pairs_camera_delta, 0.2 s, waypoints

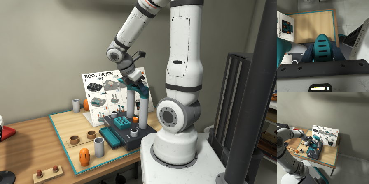R 15 -8 898, 44 69 58, 54 30 -78, 46. Base. Camera 574, 3 -94 -35

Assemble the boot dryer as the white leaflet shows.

position x=+0 y=+0 z=+0 rotation rx=+0.0 ry=+0.0 rz=+0.1 grip=+16 | base forward=+0 left=+0 turn_left=+0.0
